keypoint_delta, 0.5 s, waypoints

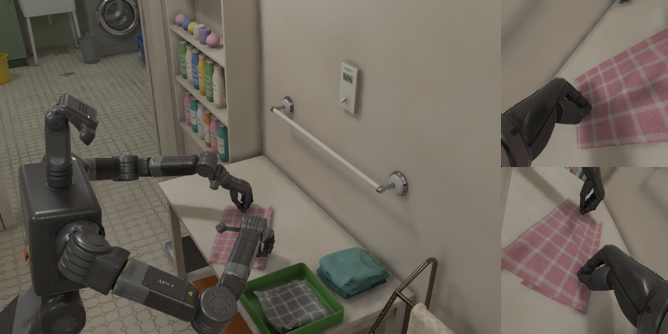R -9 1086 1308, 1 100 5, 17 -5 98, 0, tips 15 45 123, 22 50 126, 7 47 125, -12 47 122, -28 49 109. L -55 1086 1558, 6 100 1, -99 6 -9, 0, tips 13 -47 123, 21 -51 126, 4 -50 125, -12 -47 122, -28 -49 109. Base. Camera 1841, -1 50 86, 100 2 0

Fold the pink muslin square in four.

R490502504502500499495500500t503528485i497482492m498492496l500500500 L431503484499500499497501506t506475486i499518492m501507496r500500500l500500500 B500500500
